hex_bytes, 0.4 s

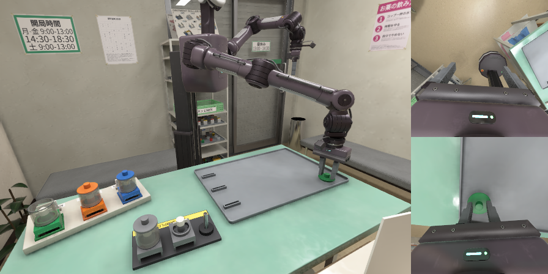R 453 424 669, 0 100 0, -59 0 80, 32. L 523 77 1241, 0 100 0, -38 0 -93, 110. Base. Camera 452, -2 35 94, 100 5 0

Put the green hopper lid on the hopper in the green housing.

8007FA7FF7FC806801E97800800800800800800000800800800
